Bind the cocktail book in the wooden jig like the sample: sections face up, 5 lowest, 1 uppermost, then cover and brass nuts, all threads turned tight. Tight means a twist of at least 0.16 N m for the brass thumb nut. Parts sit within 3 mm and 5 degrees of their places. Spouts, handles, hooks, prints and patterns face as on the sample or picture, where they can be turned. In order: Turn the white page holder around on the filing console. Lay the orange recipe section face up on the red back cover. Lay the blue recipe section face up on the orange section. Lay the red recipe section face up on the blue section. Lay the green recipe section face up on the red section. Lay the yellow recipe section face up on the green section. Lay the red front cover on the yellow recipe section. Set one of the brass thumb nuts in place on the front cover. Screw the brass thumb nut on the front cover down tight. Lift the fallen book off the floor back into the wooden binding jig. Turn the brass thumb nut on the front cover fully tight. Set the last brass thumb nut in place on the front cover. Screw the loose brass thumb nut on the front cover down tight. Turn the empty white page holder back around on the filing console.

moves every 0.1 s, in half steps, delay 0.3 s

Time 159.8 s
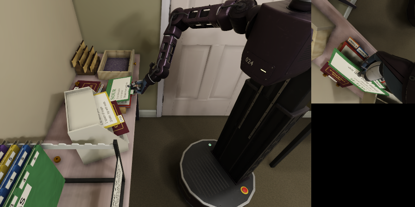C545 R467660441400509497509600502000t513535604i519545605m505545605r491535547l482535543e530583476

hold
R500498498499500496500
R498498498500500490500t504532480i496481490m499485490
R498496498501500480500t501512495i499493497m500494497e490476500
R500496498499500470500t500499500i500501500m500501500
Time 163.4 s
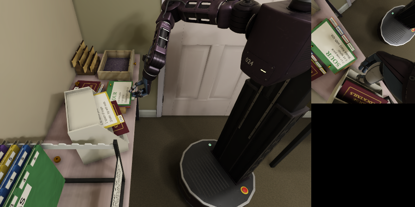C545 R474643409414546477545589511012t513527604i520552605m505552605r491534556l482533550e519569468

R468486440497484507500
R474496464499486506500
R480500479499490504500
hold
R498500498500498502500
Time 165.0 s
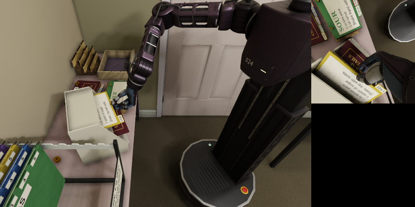C545 R459636382417539461535592517012t513527604i520552605m505552605r491534556l482533550e509569448

R498496498487500531500
R502494500483500535500t500505500i500494500m500495500
R504494499485500533500t500505500i500494500m500495500
R506496499486500529500i500494500m500495500
R510498500491500518500t501509497i499495498m500496498
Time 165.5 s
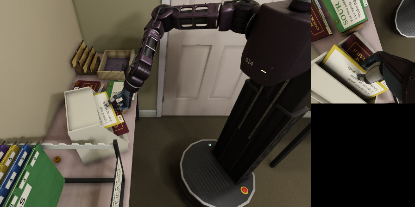C545 R454635380413527459524596512006t513530604i520549606m505548605r491534556l482533550e509572448

R517500505496500511500t503526486i497488493m499489492r500500498l501500499
R531498515497500507500t506540473i495482489m498483487l501500498
R546496521497500507500t508541469i494479486m498481486r500500497
R566496530497500507500t507540471i494478487m498479486l501500498
R578496534497500509500r500500498l500500498
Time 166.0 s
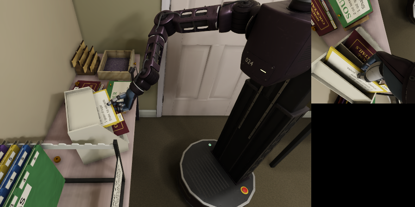C545 R456634380410506457506600502000t513533605i520544606m506545605r491534555l482533549e512578452

R590498540497500509500i494477487m498479486r500500498e530504550
R593498546r500500498l500500498
R587500561498504502500
R573502577500508498500r500500498l500501498
R542504598501514496500
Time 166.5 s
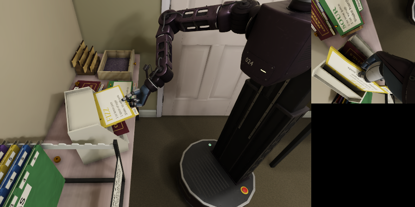C545 R471633388410500457500600500000t512535603i520545605m505545605r492533552l482533546e518580462

R514508613501520496500
R485516618501522494500t508539471r500501498l500501499
R470524614501522494500
R455534607503522493500
R449544597503522493500
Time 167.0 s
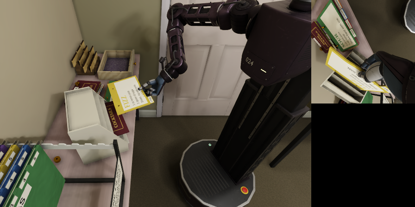C545 R484634408406501465501600500000t512535603i520545605m505545605r492533549l482534544e529577477

R446554582503524491500
R449560563503524491500
R458560539503522493500
R467554520501520494500
R481540507501516494500
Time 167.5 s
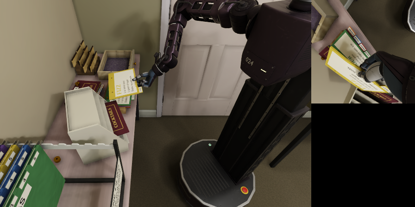C545 R474643434402507482507600500000t513535603i520545605m505545605r492534548l482535543e535573484

R490526500501512496500e480512479
hold
Rt508539472i494476486r500501499
R502500500
hold
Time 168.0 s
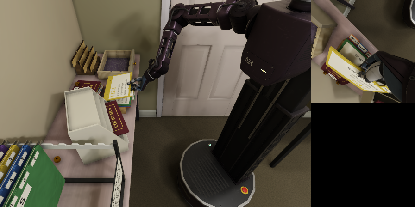C545 R467655440401512497512599500000t513535603i520545605m505545605r492534548l482535543e530579478

hold
hold
R502512498497500505500
R504524497495500509500
R504526497495500509500
R504518497
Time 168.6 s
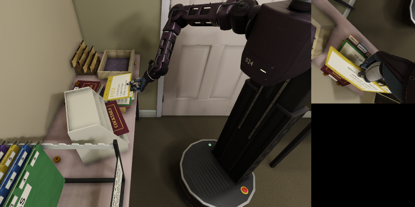C545 R466656440401512498512599500000t513535603i520545605m505545605r492535547l482535543e529579477

R502508498500500500500
R502504498501500496500
R498500498501500492500
R498500498500500490500
R500500498500500490500
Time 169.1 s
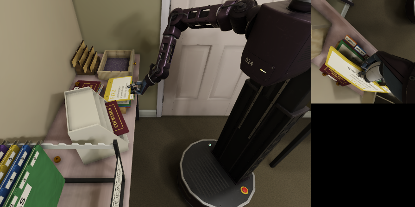C545 R467660440400508498508600498000t513535603i520545605m505545605r492535547l482535543e529583475

R500500498501500492500
R500500498499500494500
hold
hold
hold
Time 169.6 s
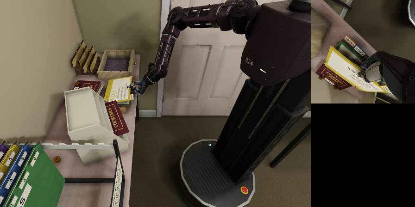C545 R466661440401515498515599498000t513535603i520545605m505545605r492535547l482535543e528581475

R500496500504500485500t504522489i497487494m499489494
R500494502505500471500t501500500i500499500m500499500
R498492500504498461500t500498500i500502500m500502500
R500494500504498461500t500497500i500504500m500504500
R500500498502500461500t500495500i499506500m500506500r500500501l500500501
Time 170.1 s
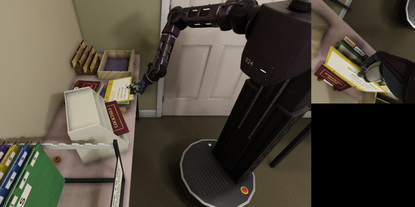C545 R466661440402518498519598498000t513535604i520545605m506545605r492535547l482535543e528580475

R502506498502500463500t500495500i500506499m499506500r500499505l500499503
R508508497501500467500i499503499m499502500r500499504l500499502
R514506498499500472500i500501500l501499504
R518504499m500499500r500500502l500500503
R518504499
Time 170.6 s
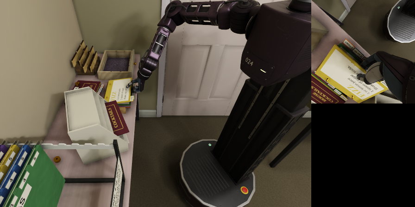C545 R466662440412548498548588501010t513528604i520551606m506552605r492535549l481535544e524574473

R524504500i500499500r500500502
R528504499r500500502l500500501
R538496500501500504500r500500503l501499502
R542488499502500510500
R532486499
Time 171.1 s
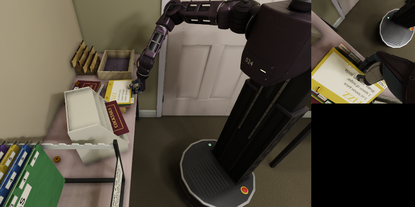C545 R470663440419558498558581501013t513527604i520552605m505552605r492534553l481534548e523573473

R516492497499500506500
hold
hold
hold
hold
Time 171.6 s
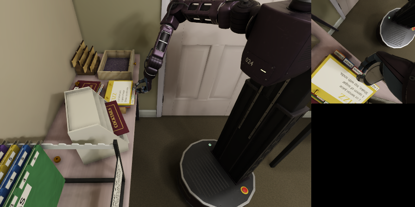C545 R477662440416554498554584501012t513527604i520551605m505552605r492534556l482533550e527573477

R502490489500496500500
R504480477500492502500
R507474456499488506500
R510474438499484508500e488496488
R509474419497482509500e478500475
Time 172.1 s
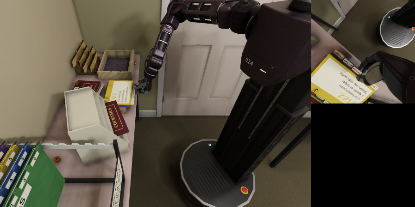C545 R477661439416554497554584502012t513527604i520551605m505552605r492534556l482533550e527572477

R509474405499482506500
R508478397499482506500
R505478394499482508500
R501482392497482509500
R495484393497482509500
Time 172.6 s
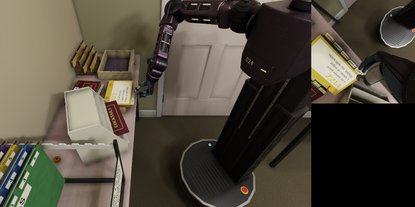C545 R479655422414549485549587508012t513527604i520551605m505552605r492534556l482533550e524572473

R488490405497484507500
R482494414497482509500
R477498433499484508500
R475502449499484506500
R479504469499488504500
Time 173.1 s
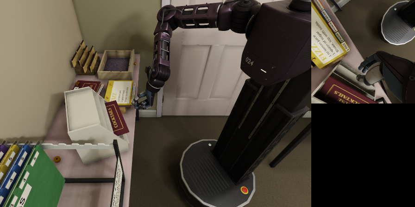C545 R478651397414544472542590513012t513527604i520551605m505552605r492534556l482533550e515575460

R483504483499490504500
hold
hold
hold
R489500494
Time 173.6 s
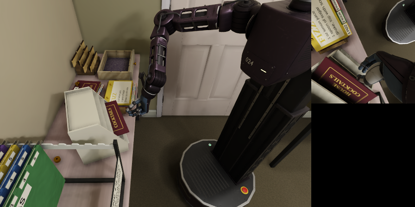C545 R472652388416539463536592516012t513527604i520551605m505552605r492534556l482533550e512577452

R478504487
R467504481
R467502481
R467498483
R474498488498498502500e493496483
R483498493496500511500e499502496
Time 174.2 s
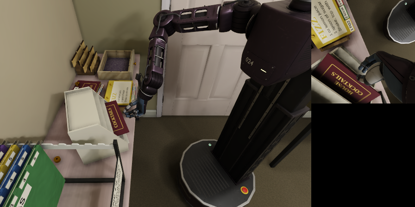C545 R469653386416539462536592516012t513527604i520551605m505552605r492534556l482533550e511578449

R491496495491500522500t500503500i500495500m500496500
R497496496487500531500
R502494498483500535500t500503501i500494500m500495500
R504494499485500533500t500503501i500494500m500495500
R506496501486500529500t500504500m500495500
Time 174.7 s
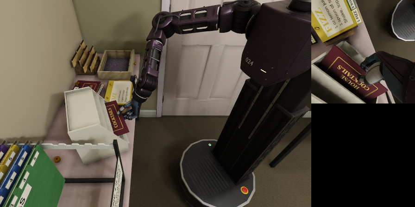C545 R462652383414533461530594514011t513527604i520550606m505551605r492534556l482533550e510578446

R511498502491500520500t500506500i500496499m500496500
R517498505496500511500t501511496i498493497m500496497r500500499
R531498513497500507500t503528486i496486493m499489492r500500498l500500498
R546498519499500506500t506540473i493479488m498482487r500500497
R565498526497500507500t507541469i494476486m498481486l501500498
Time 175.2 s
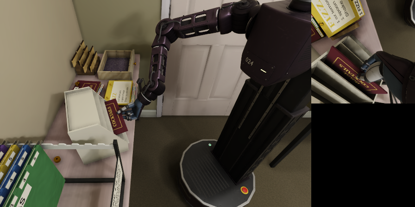C545 R463651383409507459507600503001t513530605i521544606m505544606r492534556l482533550e514586450

R578496534497500509500t508541470i495475486m498480487r500500498l501500498
R592496540497500509500r500500498
R596496543497500507500t507540471i493476486r500500498l500500498
R590494554498504502500r500500498l500500498
R576490571500508498500
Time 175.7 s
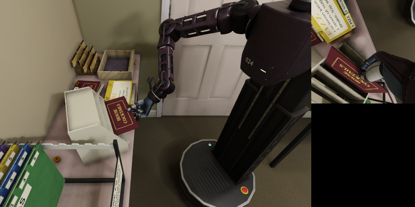C545 R474650388409502459502600501000t513534604i520543606m505544604r492534552l483533548e519589458

R543488590501514496500r500500498l500500498e532466562
R511488606503518491500
R477492609503522491500
R457496606502522489500r499501499l500501499
R439500599503522491500
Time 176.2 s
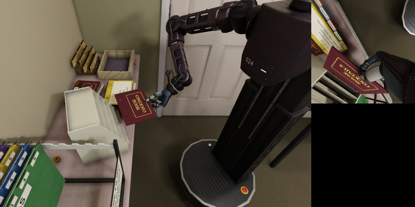C545 R493649404407501463501600500000t513533604i520543606m505543604r492534550l482533545e527588471

R428506593503522491500
R423512577503522491500
R425518563502522489500r500501499l500501499
R434522541502520489500
R447524525501520492500
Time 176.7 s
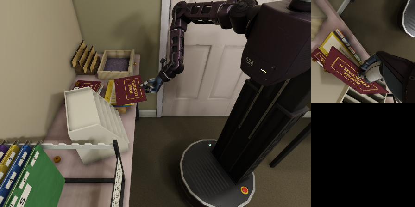C545 R482648429402509480509600501000t513533604i520543606m505543604r491535548l482534543e534576482

R463520510501516494500
R478514504501512496500
R492508499
hold
hold
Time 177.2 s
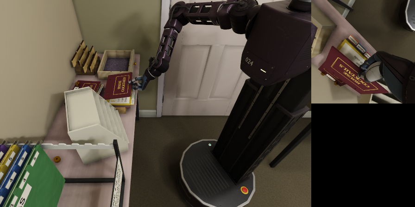C545 R467654440401516496516599500000t513533604i520543606m505543604r491535547l482535543e531577479

hold
R504510499
R506522499
R506528499498498502500
R504522499499498504500
R502514500
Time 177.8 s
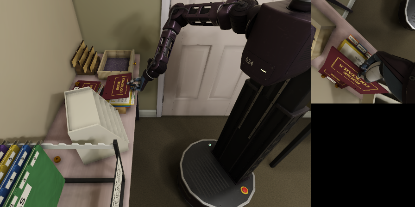C545 R466655440401517499517599500000t513533604i520543606m505543604r491535547l482535543e529578478

R502508498500500500500
R500502498499500496500
R500500498501500492500
R500498498501500492500
R500500500501500494500
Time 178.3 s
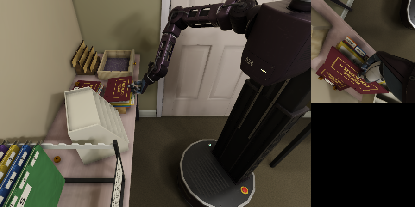C545 R467660440401516498516599499000t513533604i520543606m505543604r491535547l482535543e529581476

hold
hold
R502498498
hold
hold
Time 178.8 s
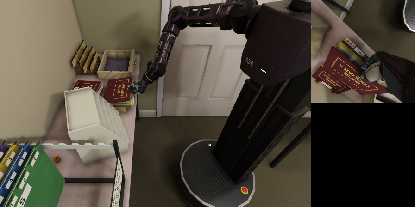C545 R466661440402521498521598500000t513533604i520543606m505543604r491535547l482535543e529580476

hold
R500498498
R500498498500502498500t504533481i495482491m499485491
R498496500502502486500t501512495i498493497m500495497
R498494500502500473500t500499500i500501500m500501500
R498492498502500465500t500497500i500503500m500503500e483464495
R498494498502500463500t500496500i500505500m500505500
R500496498502500463500t500494500i500508499m500507500r500500503l500499503
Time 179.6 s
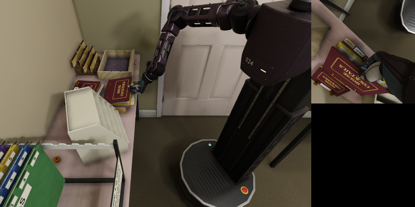C545 R466661440404526499526596500000t513532604i520544606m505544605r491535547l482535543e528580476

R502500498500500464500t500496500i500507499r500499503
R510504498499500470500t500499500i500503499r500499506l501498505
R516506497499500480500l500500503
R520508499500500490500i500499500r500499504l500500502
R518506499r500500502l500500501
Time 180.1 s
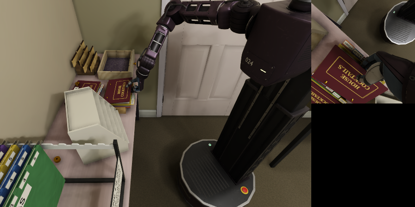C545 R466661440415553499553585501014t513526604i520553605m505552605r491535550l482534545e524573473

R522506500l500500501
R528506499m500499500r500500501
R540496499501500504500l501500501
R544482499500500510500
R532480499
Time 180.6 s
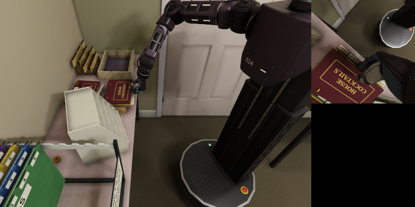C545 R471663440419559499559581501013t513527604i520552605m505553605r492534555l481533549e524573473

Rl500499501
hold
hold
hold
R504492499496508499500
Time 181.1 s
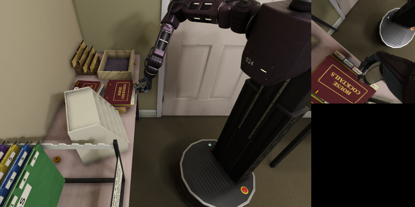C545 R477661440416555498555584501012t513527604i520552605m505552605r492534555l482533550e528572478

R508486501491516495500
R511474502487526492500
R511466504484532488500
R511454506477542483500
R510446511472550480500t500493500i500507500m500507500
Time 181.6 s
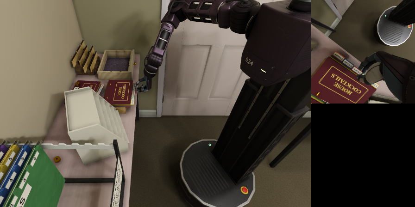C545 R478659440417556502556582494012t513527604i520552605m505552605r492534555l482532550e528571478

R510438513468558479500t500481500i500518500m500519500
R510438515468562477500i500517500
R511438516466564475500i500511500
R507438519466566475500
R507438519466566475500
